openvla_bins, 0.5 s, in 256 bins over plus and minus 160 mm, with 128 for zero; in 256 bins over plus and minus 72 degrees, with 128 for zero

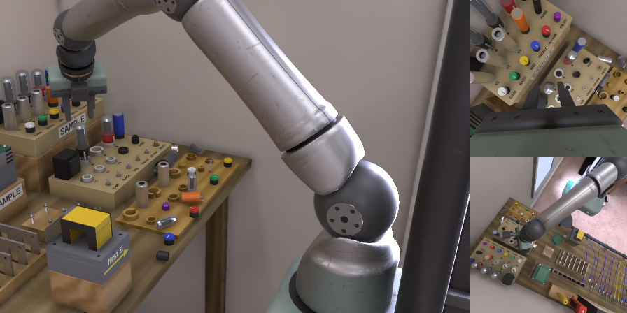R -334 -93 1288, -16 64 75, 95 -12 30, 36. Camera 660, 3 -90 -44

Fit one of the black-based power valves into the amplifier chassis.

128 151 140 128 128 128 83
